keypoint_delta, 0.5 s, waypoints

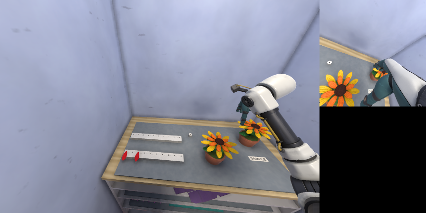R 410 326 434, 1 100 1, 43 -1 90, 96, tips 15 -13 123, 21 106 124, 4 106 125, -12 106 122, -28 103 103. Base. Head -10 31. Camera 678, 0 53 85, 100 0 0

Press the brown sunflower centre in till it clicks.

done
